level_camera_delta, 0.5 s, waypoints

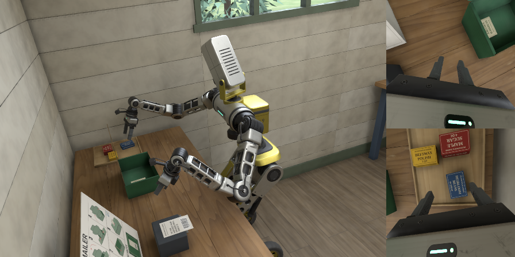R -489 800 1572, -35 92 -19, -46 0 89, 87. L -232 788 1005, -54 83 15, 28 0 96, 34. Base. Camera 892, -5 45 89, 99 10 0

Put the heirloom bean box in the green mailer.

R493509514501500499500 L500500500 B500500500
